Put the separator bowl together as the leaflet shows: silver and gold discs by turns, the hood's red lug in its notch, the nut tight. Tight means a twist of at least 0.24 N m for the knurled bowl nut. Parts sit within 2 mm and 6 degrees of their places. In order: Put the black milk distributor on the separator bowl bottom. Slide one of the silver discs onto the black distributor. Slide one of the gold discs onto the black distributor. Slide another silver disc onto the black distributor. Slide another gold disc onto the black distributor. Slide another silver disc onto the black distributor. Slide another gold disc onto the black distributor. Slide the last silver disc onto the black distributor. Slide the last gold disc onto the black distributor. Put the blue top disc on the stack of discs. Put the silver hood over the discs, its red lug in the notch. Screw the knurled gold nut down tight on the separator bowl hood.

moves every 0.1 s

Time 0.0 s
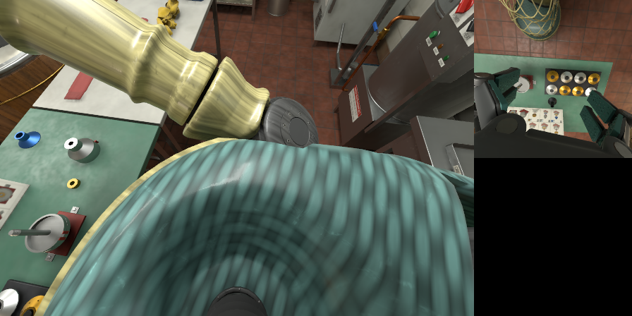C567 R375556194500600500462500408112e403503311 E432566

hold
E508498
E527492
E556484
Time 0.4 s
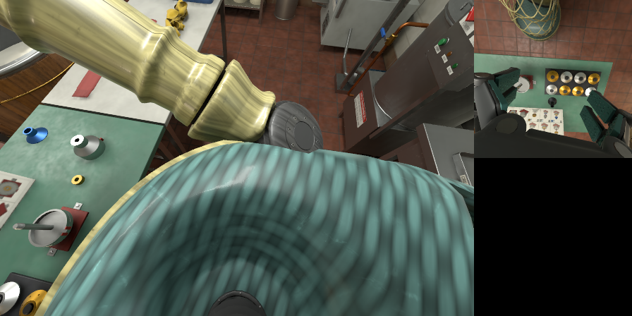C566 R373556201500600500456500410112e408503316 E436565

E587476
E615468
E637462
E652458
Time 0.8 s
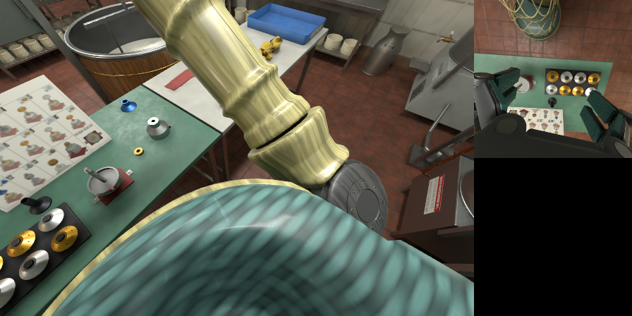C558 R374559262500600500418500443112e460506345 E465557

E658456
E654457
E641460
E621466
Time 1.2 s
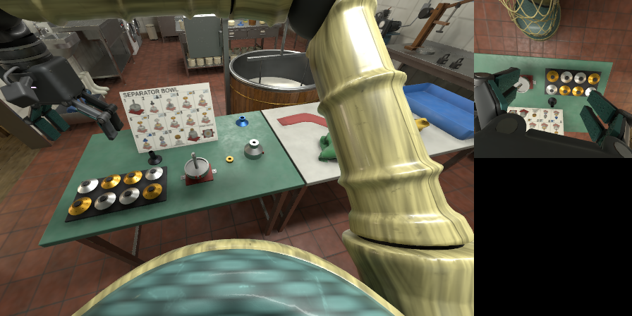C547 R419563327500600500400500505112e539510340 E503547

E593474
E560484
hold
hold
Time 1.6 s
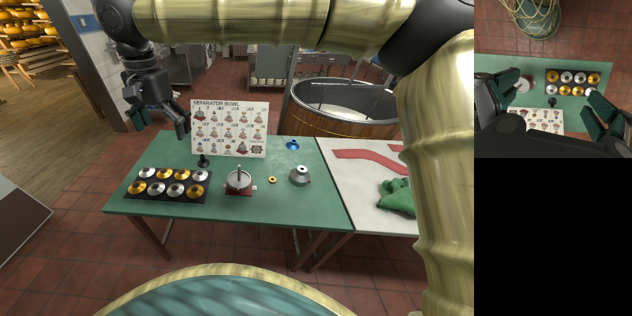C543 R448565342500600500405500531112e567512323 E518543

hold
hold
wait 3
B500500504
B500500514
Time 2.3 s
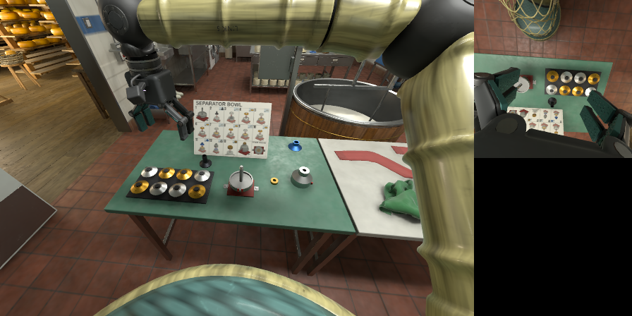C543 R449565342500600500405500532112e567512323 E518542

B500500527
R498500500 B500500540
B500500551
B500500560
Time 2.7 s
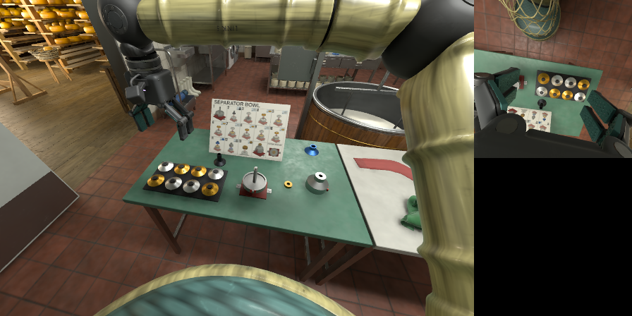C543 R449565342500600500405500532112e567512323 E518542

R499500499 B500500567
B500500572
B500500574
R499500500 B500500573
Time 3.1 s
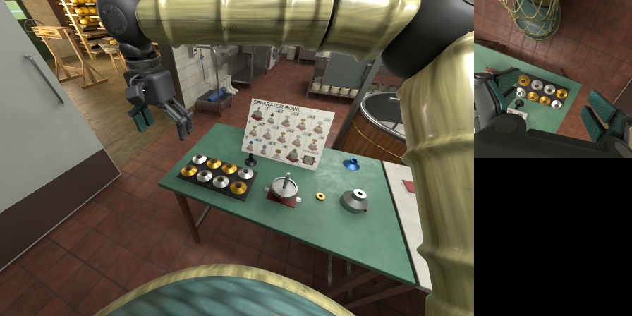C543 R449565342500600500405500532112e567512323 E518542

B500500569
B500500563
B500500556
B500500545
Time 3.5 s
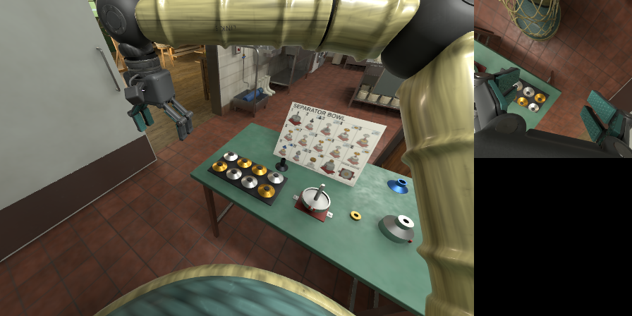C543 R449565342500600500405500532112e567512323 E518542

R501500500 B500500533
B500500521
R502500500
hold
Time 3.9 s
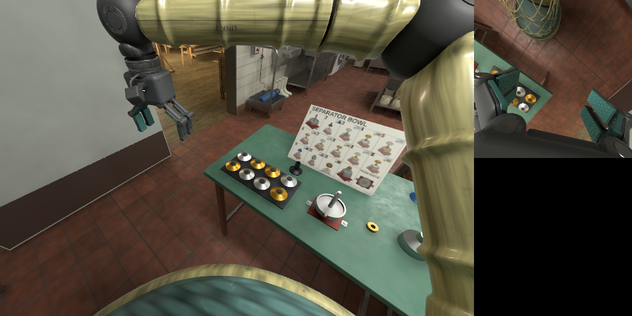C543 R449565342500600500405500532112e567512323 E518542

hold
hold
hold
E497500
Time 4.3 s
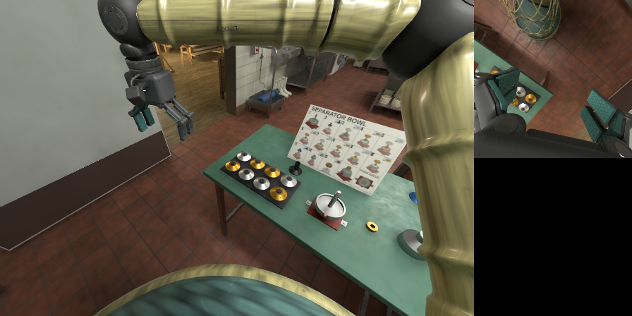C543 R449565342500600500405500532112e568512323 E518542

E479500
E449500
E417500
E397500
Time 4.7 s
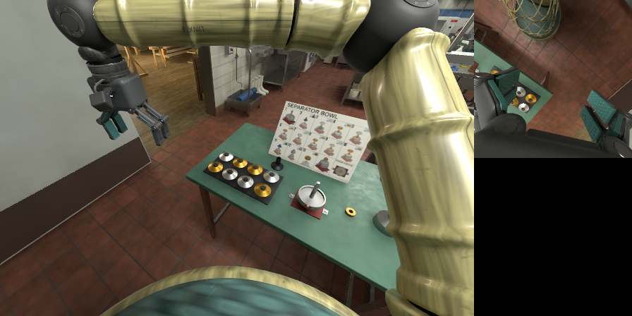C543 R429565333500600500401500515112e549512334 E508542

E396500
E415500
E447500
hold
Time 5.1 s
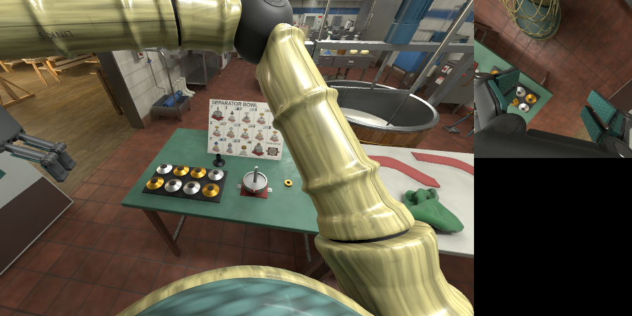C543 R394565300500600500403500476112e504512347 E486542

hold
hold
hold
hold
hold
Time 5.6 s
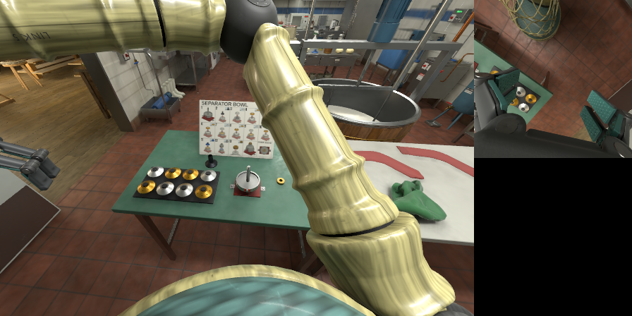C543 R391565296500600500404500473112e500512347 E484542

R504504506500501500460
R508508514500502500460
R514514525500504500460
R520520534500506500460
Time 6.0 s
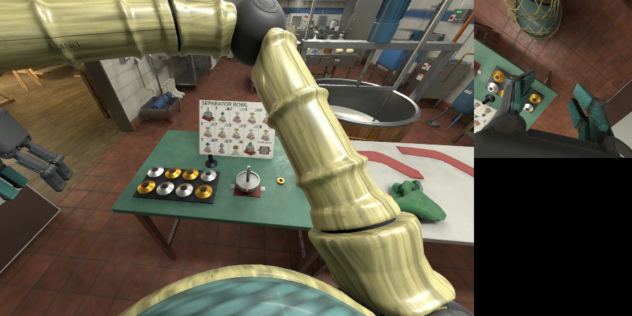C543 R396570304500600501403500477065e505514351 E484542

R523523538500507500474
R523523539500507500500
R523524539500507500500
R522524539500507500500
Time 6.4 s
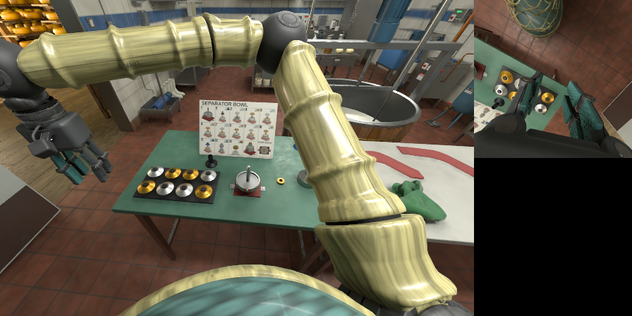C543 R406581322500600500401500488047e519520359 E484542

R523524539500506500500
R523523539500506499500
R523523538500507499500
R522524539501507500500
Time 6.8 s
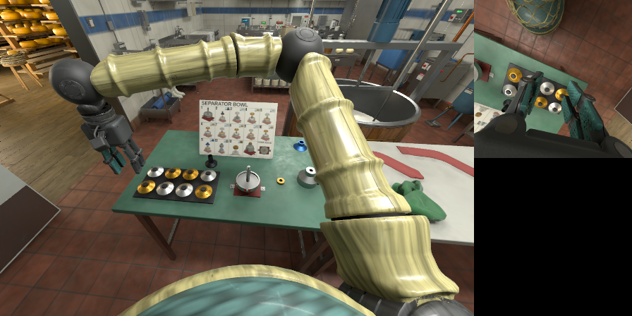C543 R417591339500600500400500498047e532527364 E484542

R522523539501507500500
R523524539500507500500
R523524539500507500500
R523523539501507500500
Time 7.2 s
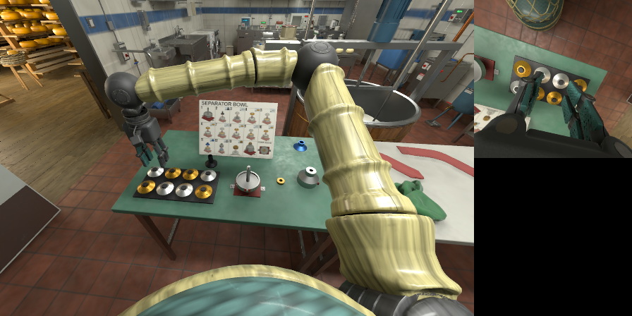C543 R427602357500600500400500509047e545534368 E484542

R523524539501507499500
R522524539500506500500
R522524539500506500500
R523523539500507500500
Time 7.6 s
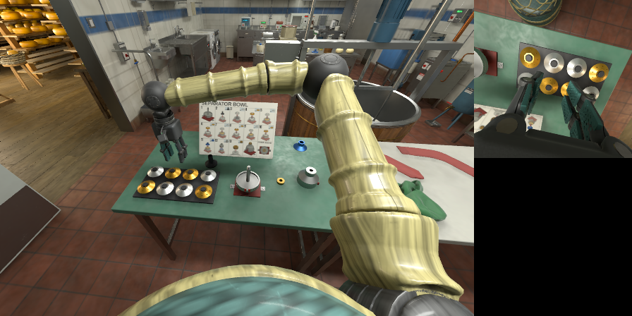C543 R437613375500600500402500519047e555541370 E484542

R523523539501507500500
R522524538501507500500
R522524539500507499500
R523523539500507499500e516517502
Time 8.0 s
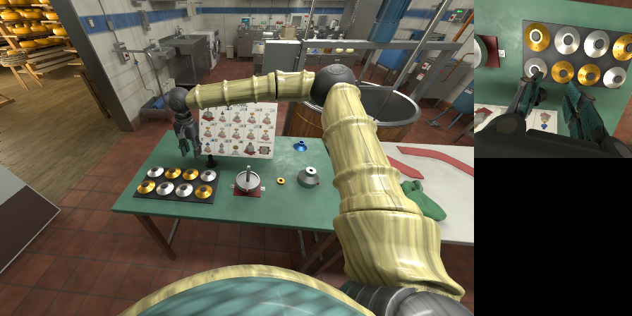C543 R448623392500600499404500530047e563548371 E484542

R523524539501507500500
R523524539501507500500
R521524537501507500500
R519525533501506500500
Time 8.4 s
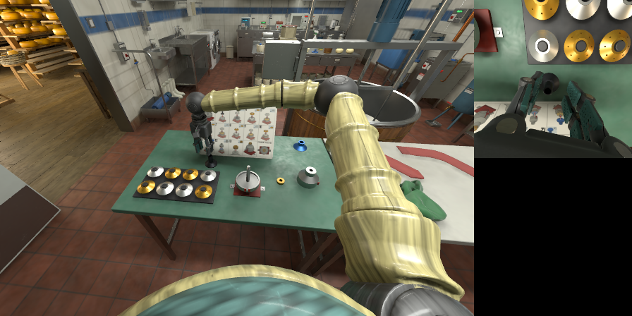C543 R458634409500600500408500540047e569555372 E484542

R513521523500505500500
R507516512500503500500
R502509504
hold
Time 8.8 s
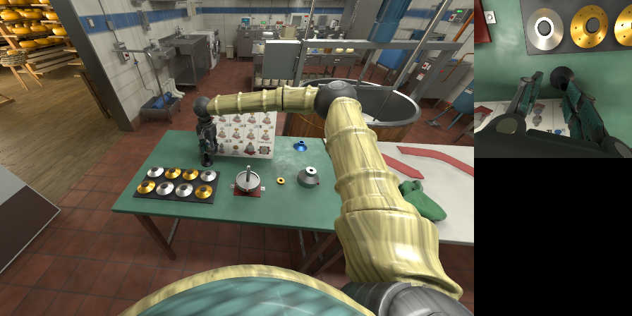C543 R461640414500600499410500543047e570559372 E484542

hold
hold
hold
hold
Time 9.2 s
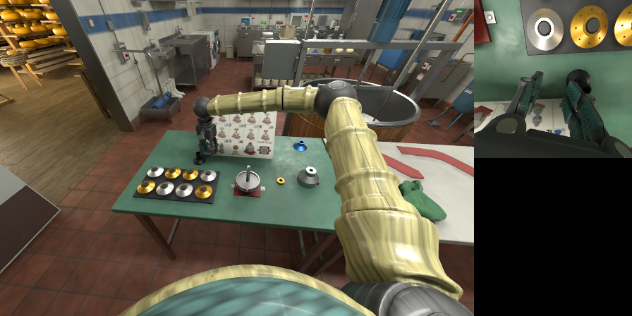C543 R461640414500600500410500543047e570559372 E484542

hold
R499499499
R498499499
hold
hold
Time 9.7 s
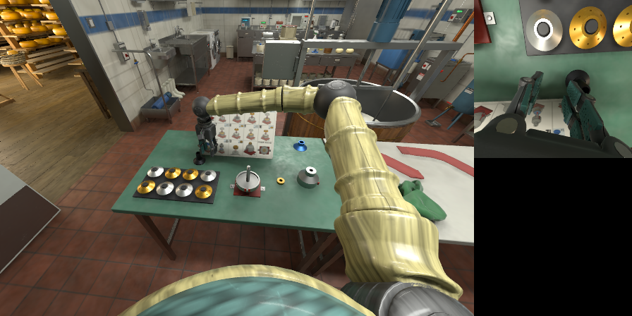C543 R460640414500600500410500543047e570559372 E484542

hold
R493500502500498500500
R483501505500495500500
R470503509500492500500
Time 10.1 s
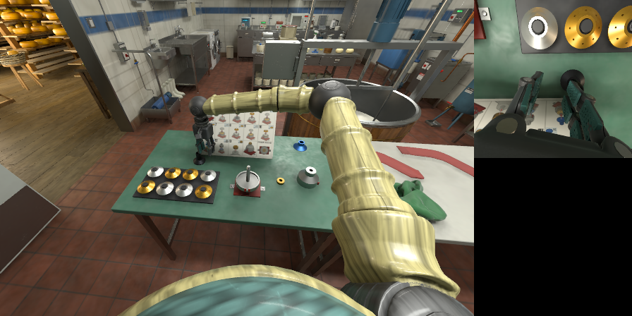C543 R455640415500600499408500538047e566559373 E484542

R462504512500490500500
R467503510501491500500
R478501507501494500500
R490500503501497500500
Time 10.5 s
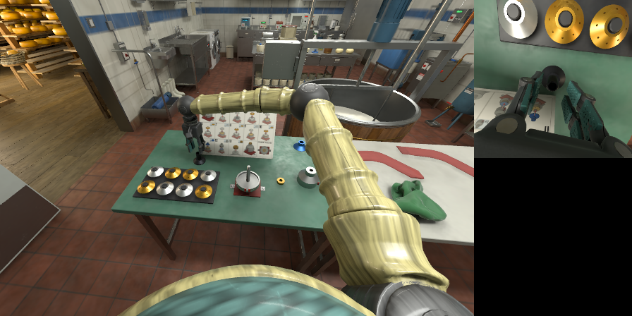C543 R443641420500600500404501527047e552562375 E484542

hold
R499500500
hold
hold
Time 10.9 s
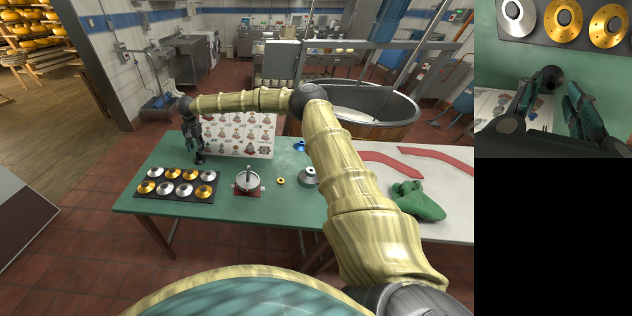C543 R443641420500600500404500527047e551562375 E484542

hold
R501500499
hold
R500500500
R501505500
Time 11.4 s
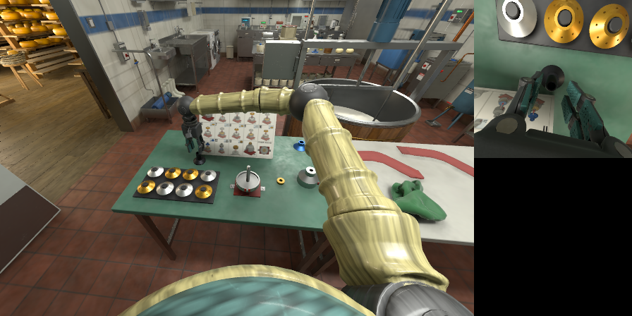C543 R443641420500600500404500527047e552562375 E484542

R502512500
R502519500
R501523500
R500520500
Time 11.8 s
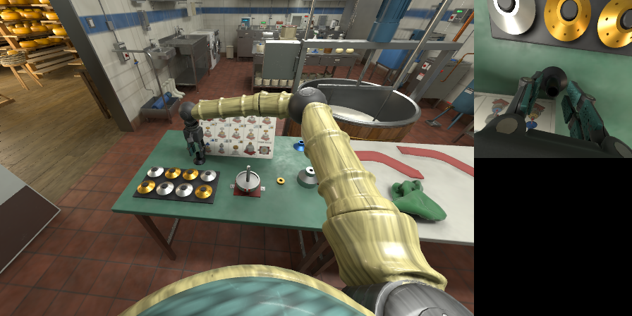C543 R444649420500600500404500527047e552565375 E484542

R500515500500500500466
R500508499
R500503500
R500500500
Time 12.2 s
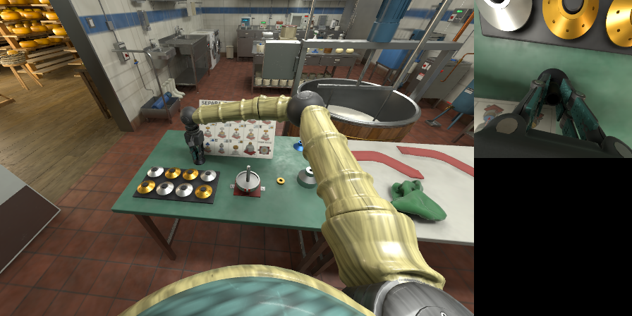C543 R444653420500600500404500527022e551567375 E484542

hold
hold
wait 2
R501494499500501500500e504502500
R503488497500504500500e508496499
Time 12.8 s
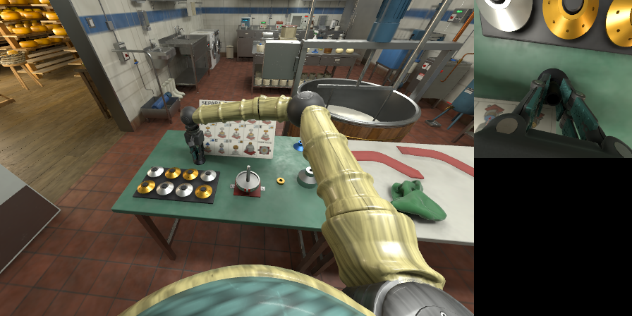C543 R444653420500600500404500528022e552568375 E484542

R512483491500508501500
R521480484500512500500
R530478478500514500500
R535476475499516500500
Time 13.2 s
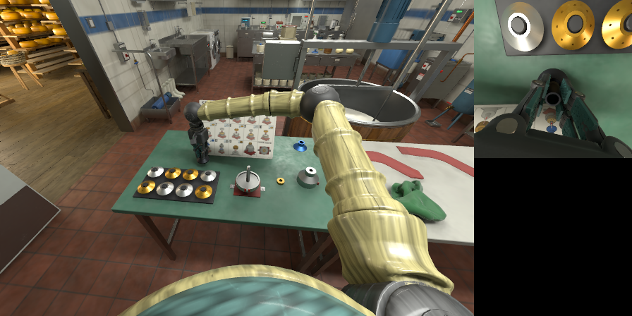C543 R452645413500600501410499543022e563562374 E484542

R538476473499517500500
R537476473499516499500
R537476473499516499500
R537476473499517499500
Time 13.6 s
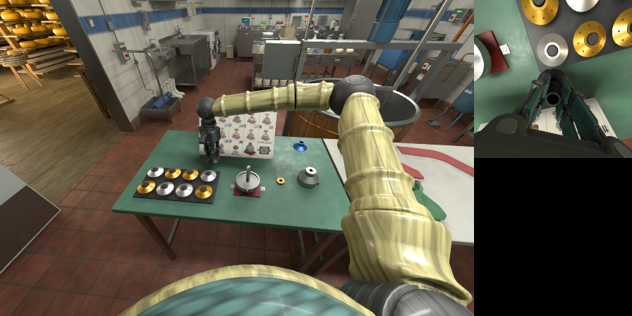C543 R469634401500600501423499564022e582553368 E484542

R538475473499517500500e542488483
R538475472499517500500e541491482
R537476472499517499500
R537477473499517499500
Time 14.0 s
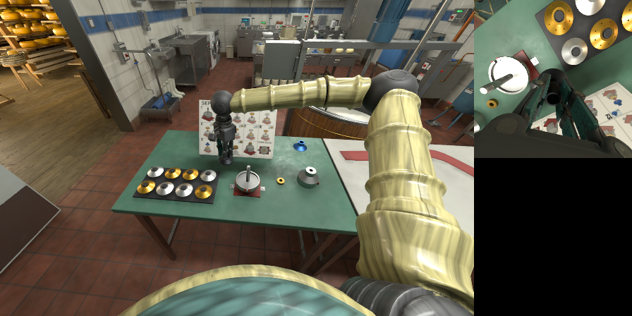C543 R485624389500600501443499582022e600548360 E484542

R535478475499517499500
R533480476499517499500
R533484475499515500500
R533489475500513500500
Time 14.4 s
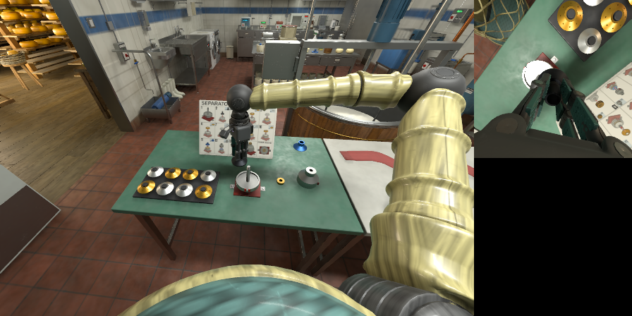C543 R500615378499600500464500593022e616544350 E484542

R525496482500510499500
R514502490499507499500
R504504496
R501502499
